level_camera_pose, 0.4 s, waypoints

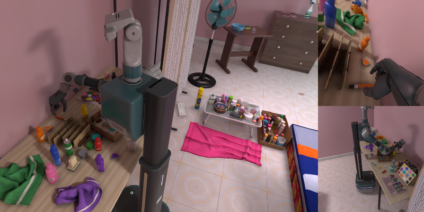R -521 920 1059, 0 100 0, -73 0 -68, 27, tips 15 18 125, 15 76 126, 6 43 74, -10 41 66, -21 39 59. Base. Camera 988, 5 61 79, 100 -9 0
R370730515500600500427500432027t500500500i500500500m500500500r500500500l500500500 B500500500

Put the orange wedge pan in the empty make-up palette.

R358735496501600499433500426027
